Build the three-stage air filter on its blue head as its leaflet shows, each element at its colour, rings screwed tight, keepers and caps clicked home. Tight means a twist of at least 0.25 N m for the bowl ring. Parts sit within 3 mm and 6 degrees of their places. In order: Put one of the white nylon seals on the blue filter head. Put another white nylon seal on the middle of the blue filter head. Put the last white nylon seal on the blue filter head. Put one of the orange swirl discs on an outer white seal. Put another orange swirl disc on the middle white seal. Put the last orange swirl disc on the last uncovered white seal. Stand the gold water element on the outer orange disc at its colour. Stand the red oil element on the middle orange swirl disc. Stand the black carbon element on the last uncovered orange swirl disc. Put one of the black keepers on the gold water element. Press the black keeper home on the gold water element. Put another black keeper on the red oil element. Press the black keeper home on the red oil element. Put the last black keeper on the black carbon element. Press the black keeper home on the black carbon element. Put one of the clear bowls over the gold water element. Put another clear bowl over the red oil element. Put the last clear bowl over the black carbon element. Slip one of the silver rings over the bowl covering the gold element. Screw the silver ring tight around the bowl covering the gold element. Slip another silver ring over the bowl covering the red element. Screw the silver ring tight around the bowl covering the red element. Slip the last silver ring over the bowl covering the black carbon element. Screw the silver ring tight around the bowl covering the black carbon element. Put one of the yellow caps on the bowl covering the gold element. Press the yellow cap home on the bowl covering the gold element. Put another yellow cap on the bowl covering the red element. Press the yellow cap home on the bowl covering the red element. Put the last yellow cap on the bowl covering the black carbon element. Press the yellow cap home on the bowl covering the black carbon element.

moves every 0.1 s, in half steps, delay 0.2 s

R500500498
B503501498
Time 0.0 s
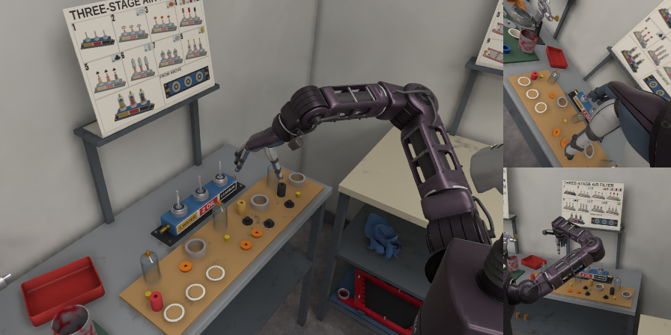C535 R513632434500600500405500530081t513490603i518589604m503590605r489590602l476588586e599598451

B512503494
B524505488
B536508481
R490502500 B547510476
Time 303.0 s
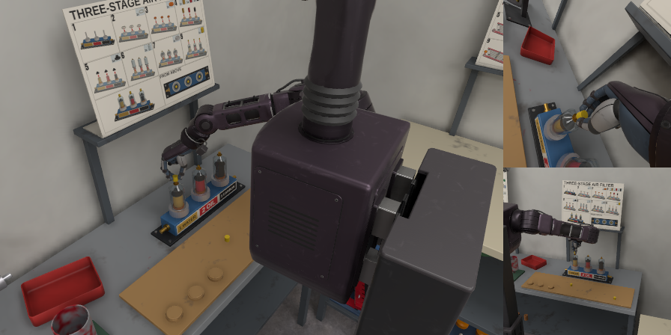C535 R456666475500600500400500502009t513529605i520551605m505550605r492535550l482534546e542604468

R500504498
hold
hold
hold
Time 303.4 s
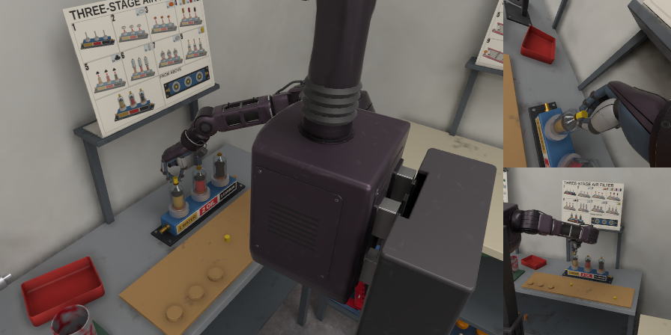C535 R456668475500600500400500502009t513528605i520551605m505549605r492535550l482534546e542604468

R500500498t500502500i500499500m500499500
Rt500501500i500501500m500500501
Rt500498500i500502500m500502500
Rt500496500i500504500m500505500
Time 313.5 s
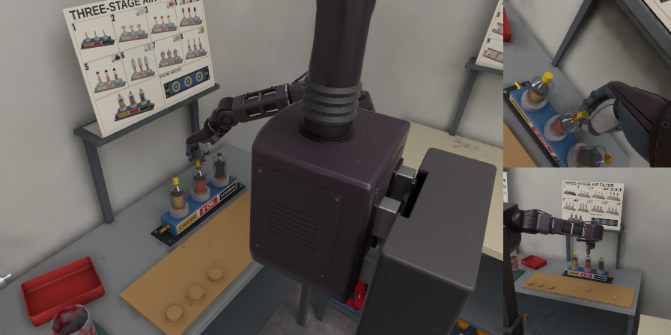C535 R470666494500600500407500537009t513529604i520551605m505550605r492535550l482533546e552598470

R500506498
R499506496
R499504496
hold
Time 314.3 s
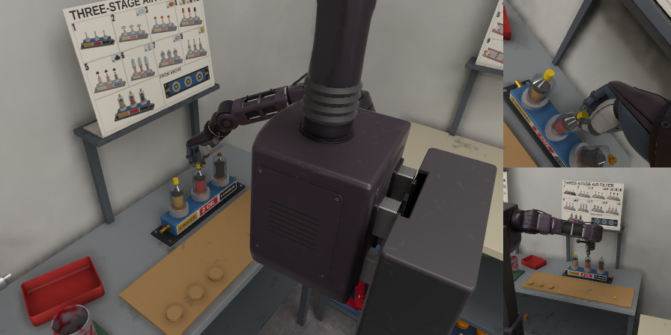C535 R470668494500600500407500537009t513529604i520551605m505550605r492535550l482533546e551599470

Rt499500500i500499500m500499500
Rt500498500i500502500m500502500
Rt500496500i500505500m500505500
Rt500494500i500507500m500508500r500500501l500500501
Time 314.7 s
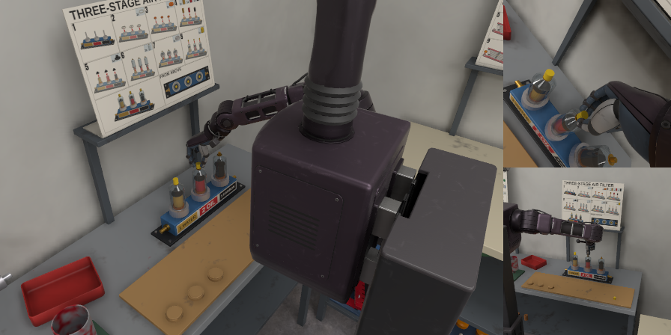C535 R470668494500600500407500537010t513528604i520551605m505550605r492535550l482533546e551599470

Rt500494500r500500502
Rl500499502
Rl500499502
Rr500500502
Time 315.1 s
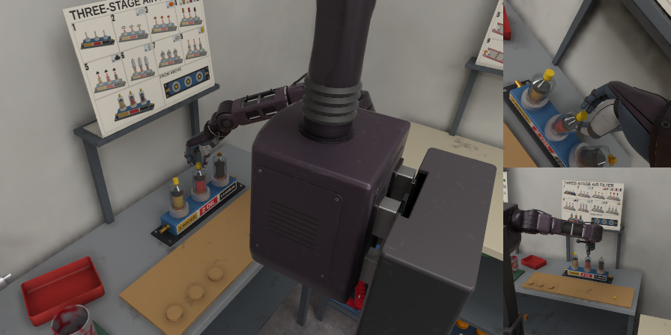C535 R470668494500600500407500537022t513522604i520557605m506557605r492535551l482533546e551599470

R500500498l500500501
R500496498l501500501
R499486496r499500502l501500501
R501478496l500500501
R502476498
R496480501l500500501
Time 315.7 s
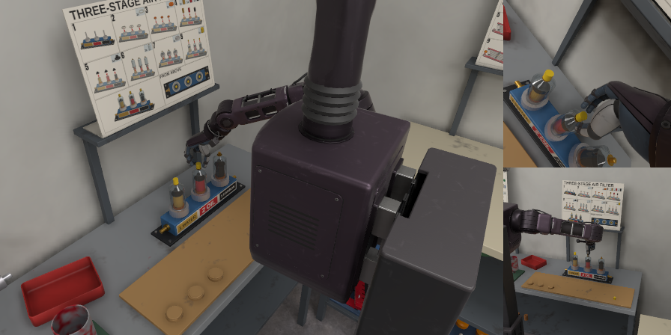C535 R470668494500600500407500537025t513521604i520558605m506558605r492534553l482532549e552599470

R485488505r500499501
R477496508
R475500510
R481502507
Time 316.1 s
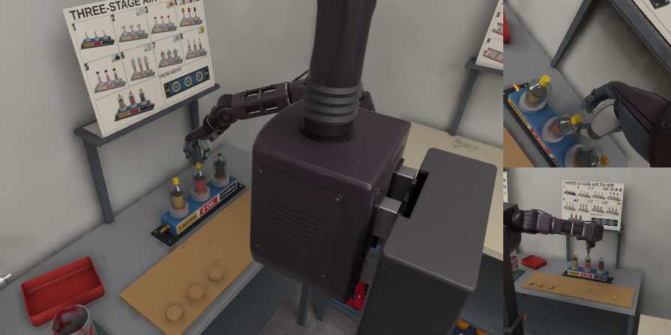C535 R469664494500600500407500537025t513521604i520558605m506558605r491534555l482532550e551597470

R490508502
R498512498
R502514498
R502514498
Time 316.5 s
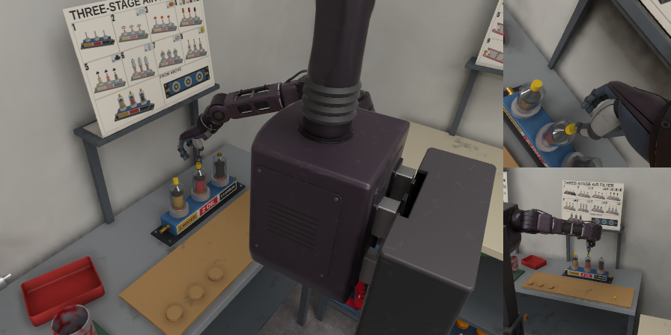C535 R465664496500600499407501537025t513521604i520558605m506558605r491534555l482532550e547599470

R502520498t500499501
R502522498
R502522498
R500516498
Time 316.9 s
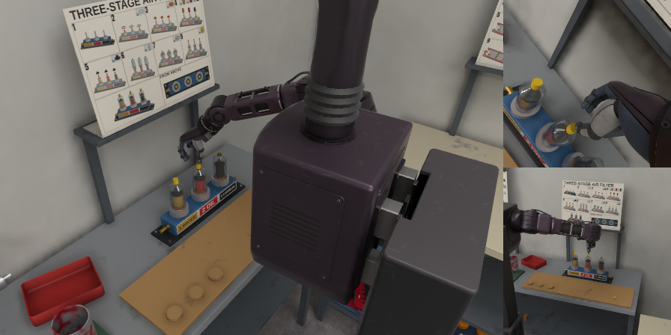C535 R465666496500600500407500537025t513521604i520558605m506558605r491534555l482532550e546599470

R500508498
R500500498t500497501
R500492498t500497501
R502488498
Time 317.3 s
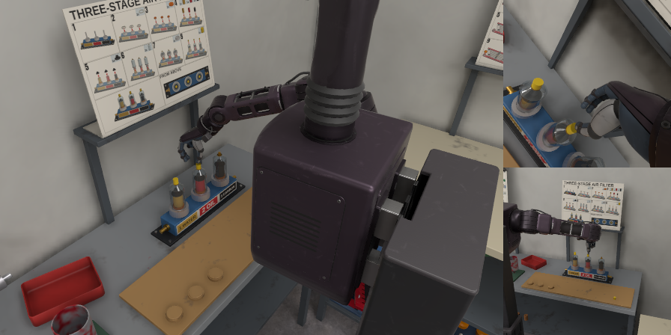C535 R465666496500600499407501537024t512521604i520558605m506558605r491534555l482532550e546599470

Rt500499500
R501494496t500501499
hold
Rt500501500
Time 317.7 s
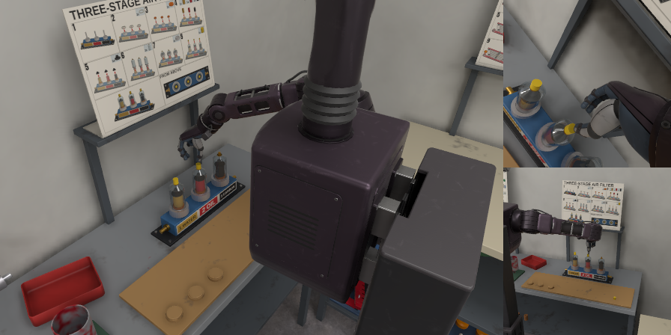C535 R465664496500600499407501537027t512519605i520558605m506558605r491534555l482532550e547599470

R502498498
R512488500500504500500
R529482501500510500500
R554490505500518500500
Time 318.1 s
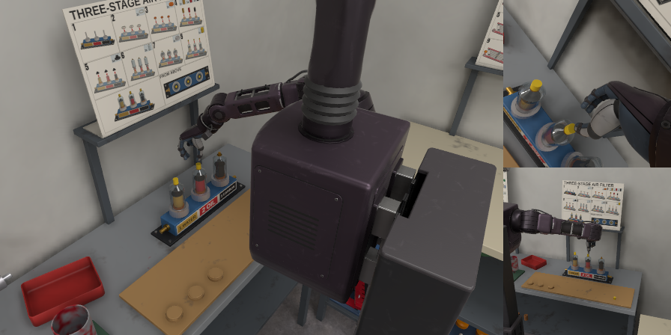C535 R465664496500600500407500537026t513520605i520558605m506558605r491534555l482532550e547599470

R578508507500526500500
R593526511500532500500
R599536512500534500500
R599542512500536500500
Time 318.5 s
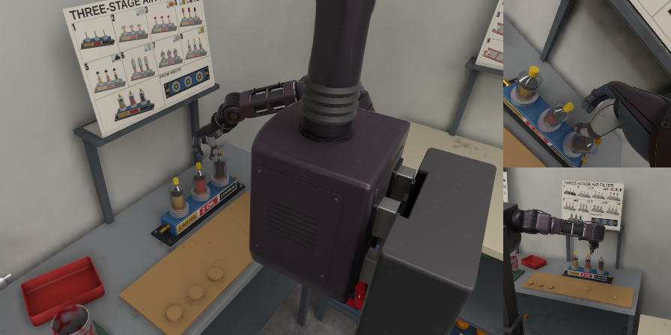C535 R478664498500600500414500551026t513520605i520558605m506558605r491534555l482532550e557596470

R597544512500536500500
R597546510500534500500
R597548512500534500500
R597548512500534498500
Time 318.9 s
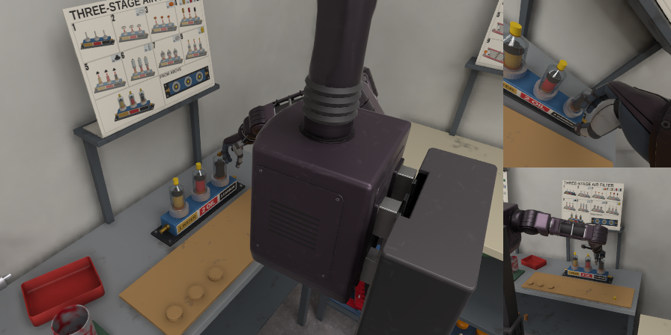C535 R498672501500600500429500571026t513520605i520558605m506558605r491534555l482532550e569595468

R600548514500536498500
R597546512500536500500
R597546512500536500500
R595548512500534500500
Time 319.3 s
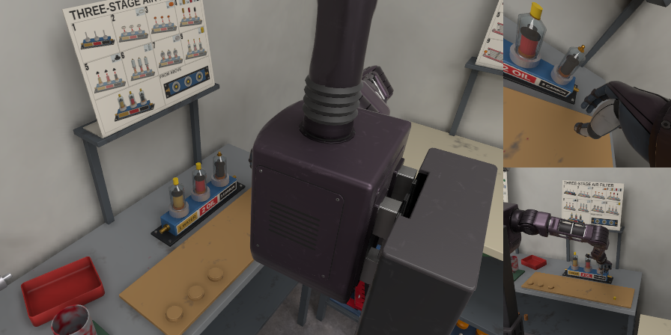C535 R518682504500600500448500586026t513520605i520558605m506558605r491534555l482532550e577594466

R595550512502534498500
R589550511502532498500
R579548509500528500500
R558542506500522500500e495522497
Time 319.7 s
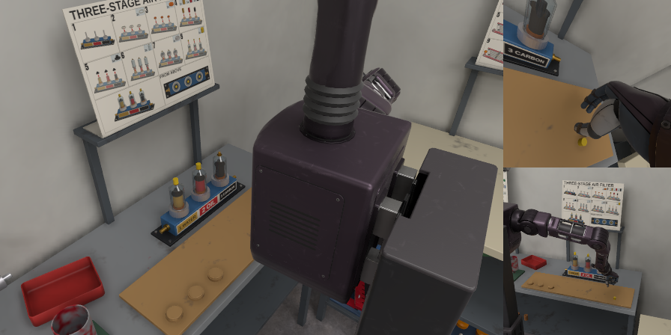C535 R538693507500600500470500595026t513520605i520558605m506558605r491534555l482532550e580595464

R535534502500514500500e490520500
R514518502
hold
hold
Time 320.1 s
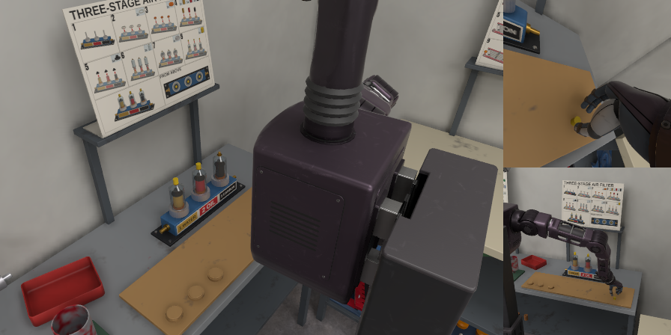C535 R549701508500600500483500599026t513520605i520558605m506558605r491534555l482532550e580599463

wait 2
R500510498
R500522498t500506500i500496500m500495500
R500528498
R500524498i500496500
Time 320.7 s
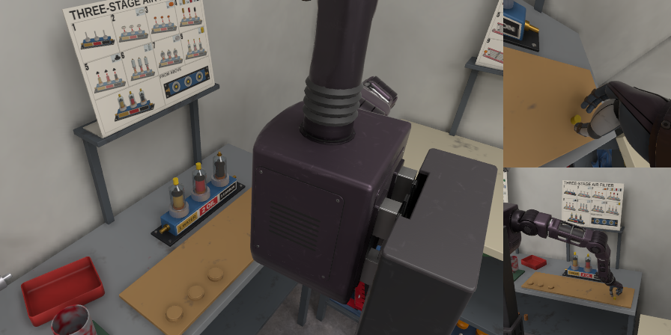C535 R549702508500600500483500599026t513520605i520558605m506558605r491534555l482532550e579600463

R500514498t500505500i500496500m500495500
Ri500496500
Rt500501500i500499500m499500500
Rt500506498i500498499m500498499r500500499l500501499
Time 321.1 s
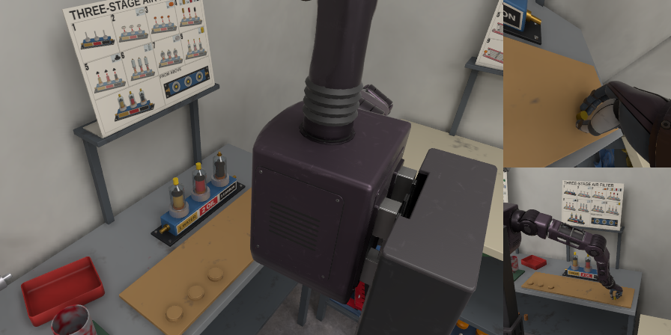C535 R550707508500600500483500599015t513526605i520554605m506553605r491534555l482532550e578604462

Rt501507498i500497499m500497499r500500497l501500498
hold
Rl501500498
Ri499497499r500500498l500500498
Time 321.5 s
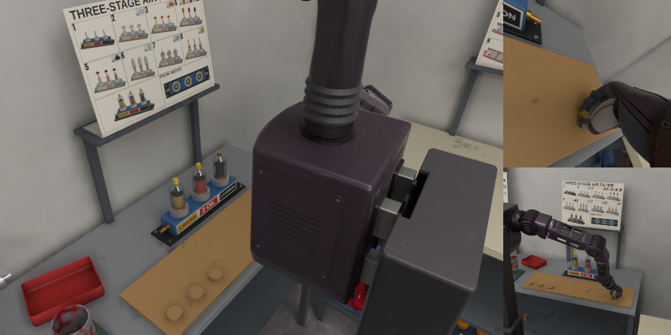C535 R550707508500600500483500599009t513529604i520552605m505551605r491534554l482533549e578604462

Rr500500498
R498488498r500500498l500501498
R494470499
R478452500
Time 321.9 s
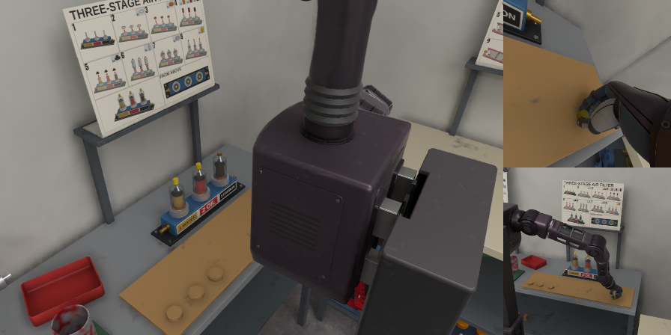C535 R550707508500600500483500599009t513529604i520551605m505550605r491533552l482533547e578604462

R449442500500496500500r500501499l500501499
R425438502500494500500
R412440505500494500500
R408442505500494500500
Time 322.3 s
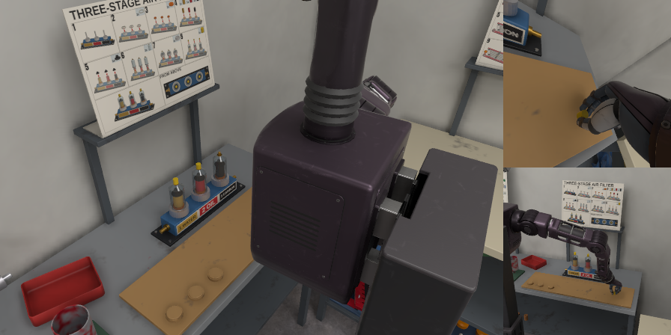C535 R545698508500600500483500598009t513529604i520551605m505550605r492534550l482534545e579598463

R405442504500492500500
R407442503500492500500
R407442503500494500500
R407442503500494500500
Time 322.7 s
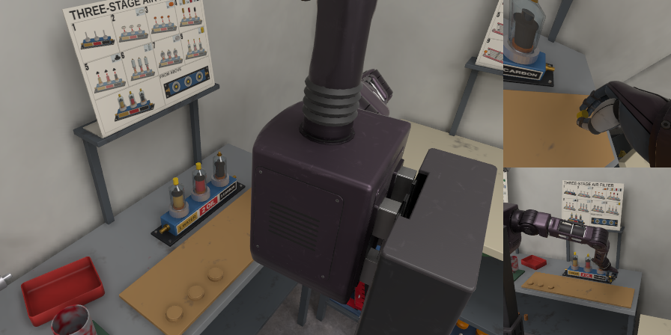C535 R527686510500600500478500598009t513529604i520551605m505550605r492534550l482534545e576596465

R407442503500494500500
R405442504500492500500
R407444503500492500500e447504511
R413446502
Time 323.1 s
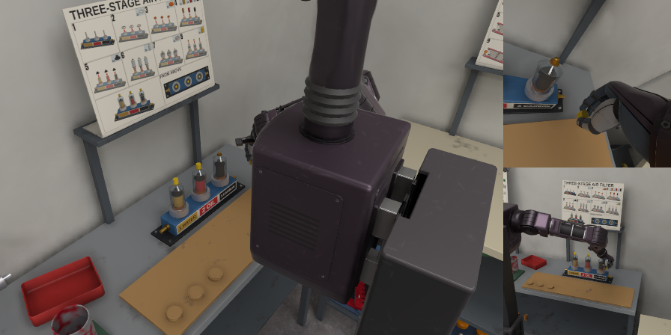C535 R508674511500600500474500596009t513529604i520551605m505550605r492534550l482534545e569597467

R423452503502496500500
R440472502502496500500
R460496501500496502500
R480508499
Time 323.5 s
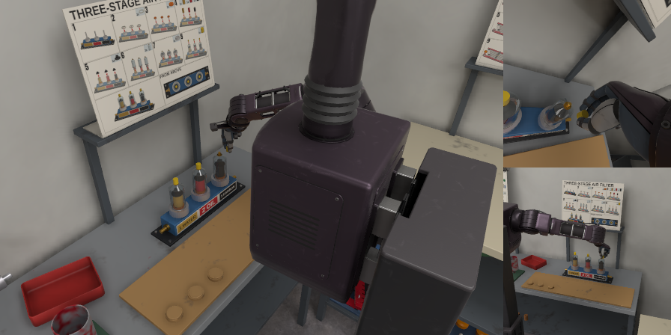C535 R492665512500600499470501595009t513529604i520551605m505550605r492534550l482534545e559598469

R493506497
hold
hold
hold
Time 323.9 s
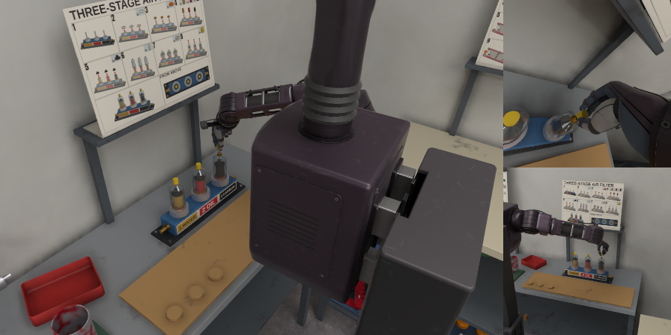C535 R484664513500600500468500595009t513529604i520551605m505550605r492534550l482534545e554600469

hold
R500500498
R500504498
R500508498
R502508498
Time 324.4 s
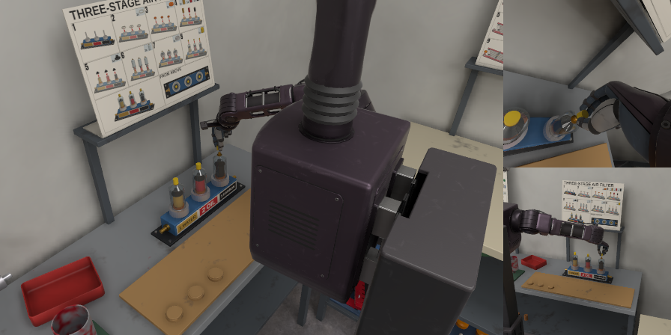C535 R484664513500600500468500595009t513529604i520551605m505550605r492534550l482534545e554600469

R502508498
R500508498
R500508498
R500506498
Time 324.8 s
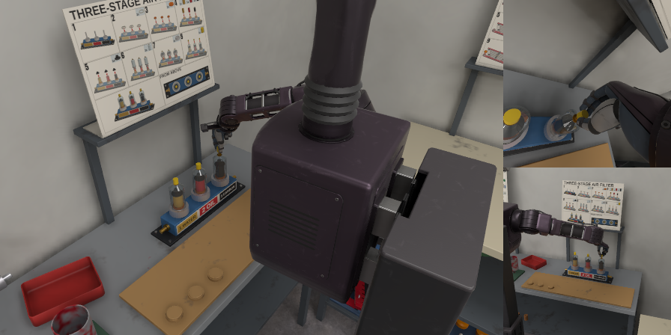C535 R485666513500600500468500595009t513529604i520551605m505550605r492534550l482534545e554600469

R499506496
R499506496
R500504498
Rt499505499m500497499r500501499
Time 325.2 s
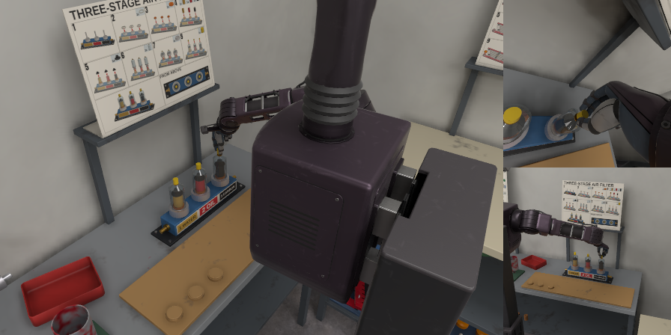C535 R485668512500600500468500595009t513529604i520551605m505550605r492534550l482534545e553601469

hold
hold
Rt500503499i500499500m500499499
R500500498t501500500i500501500m499500500r500499501
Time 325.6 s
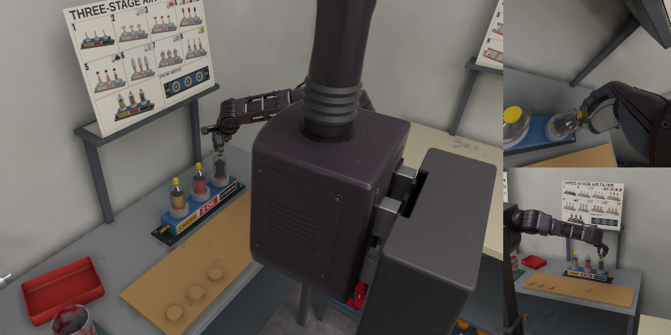C535 R485668513500600500468500595009t512529605i520551605m506550605r492535549l482534545e553602469

Rt501498500i500503500m500502500
Rt501496500i500505500m500504500
Rt500492499i500507500m501508500r500500501l500500501
Ri500504500m500507500r500500502l500499503
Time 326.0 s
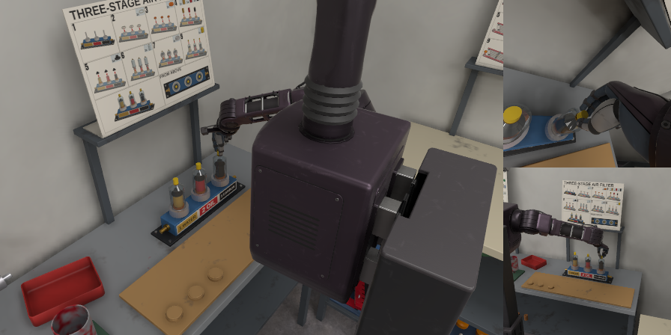C535 R484668513500600500468500595012t513527605i520553605m505551605r492534550l482534545e553602469

Rt500495500r500499503
Rl500499503
Ri500501501r500499502l501499502
Rr500500502l501499502
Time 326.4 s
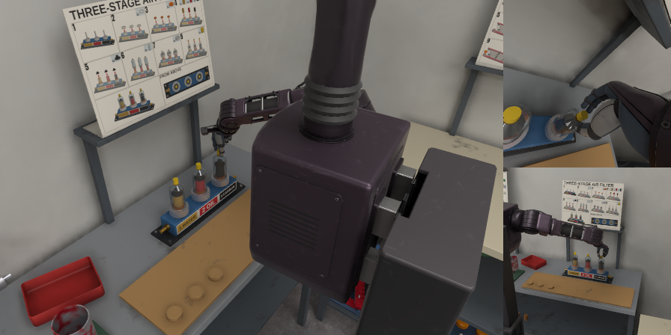C535 R484668513500600500468500595025t513520604i520558605m505558605r492533553l482533548e553602469

R499494496l500500501
R499486496l500500501
R502478498r500501501
R502476498
R499480504r500500501
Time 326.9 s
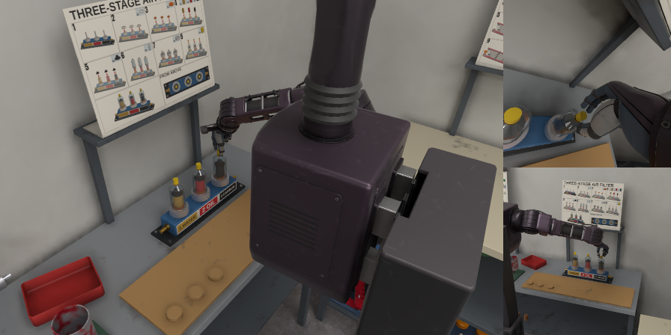C535 R484667512500600500468500595026t513520604i520559606m505558605r492533555l482533550e553601469

R494488513
R491494522
R492498524
R493504517
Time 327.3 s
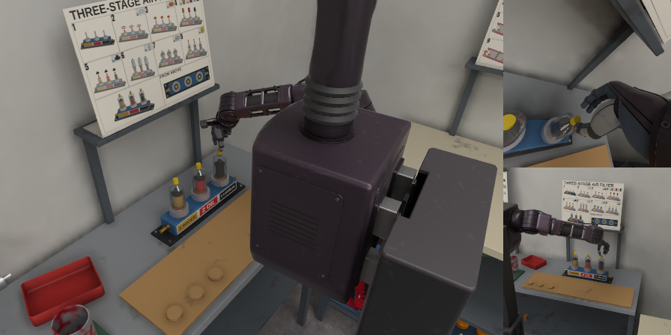C535 R484664514500600500468500595026t513520604i520559606m505558605r492534556l482532550e553600469

R495510509
R500512500
R501514496
R501516496
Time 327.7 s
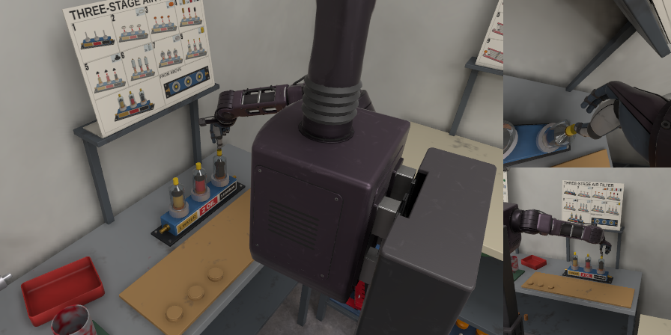C535 R483665518500600500468500595026t513520604i520559606m505558605r492534556l482532550e550601469

R500520498500500498500
R500522500
R500522500t499498501
R500516500
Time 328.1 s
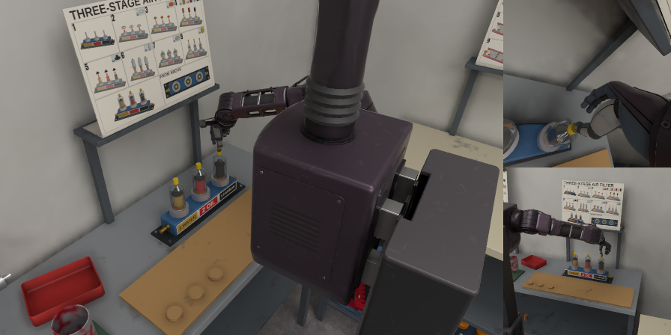C535 R483666518499600499468500595025t513521604i520559606m505558605r492534556l482532550e550602469

R502508500
R500500500
R500492500t499497501
R500488498
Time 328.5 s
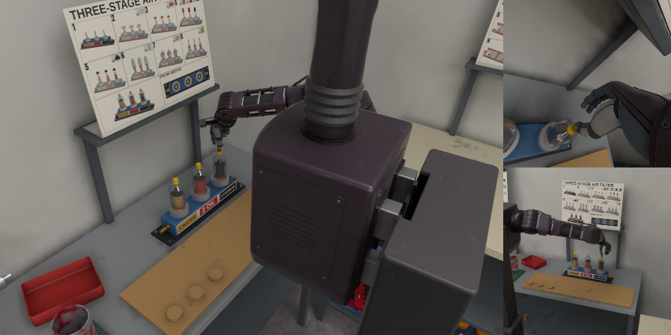C535 R483666518500600499468501595025t513521604i520559606m505558605r492534556l482532550e550602469

Rt500499500
Rt500501500
hold
hold
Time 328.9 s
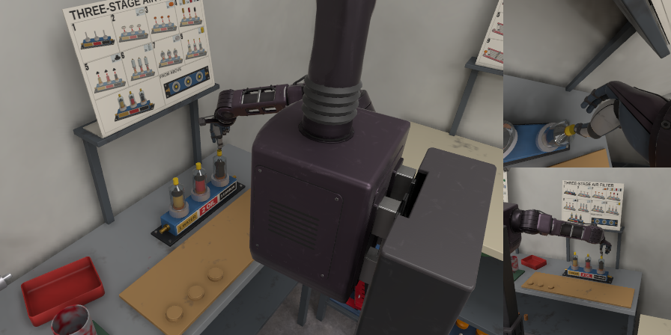C535 R483664518500600499468501595027t512519605i520559606m505558605r492534556l482532550e550601469

R509480490t500496499i500505499m500505500
R521464482t500483499i500517499m500517500
R538464471t500472499i500527500m500528501e548466506
R550476461t501474499i500523500m500526500e557466503
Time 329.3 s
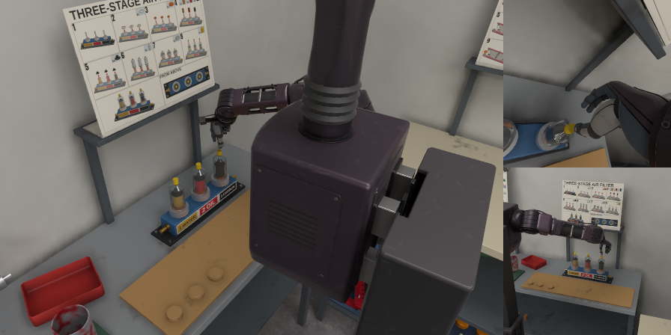C535 R483663518500600499468501595028t512519605i520560606m505559605r492534556l482532550e551600469

R555486456e564476495
R557494456i500505498e563480491
R557498456i500503499e559476490
R557500456t500499500e553470491
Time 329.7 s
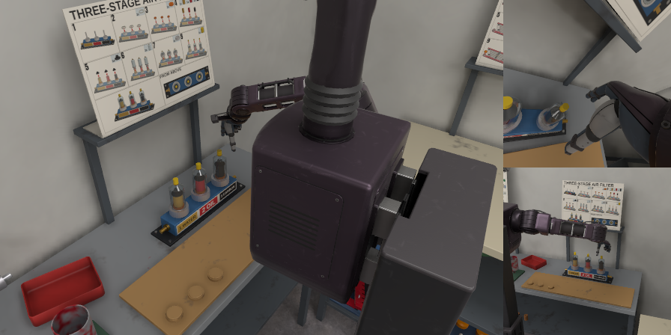C535 R494658510500600500468500595081t513491604i520587605m505589605r492534556l482532550e563594470

R555500454
R554500457
R550500461
R539498469
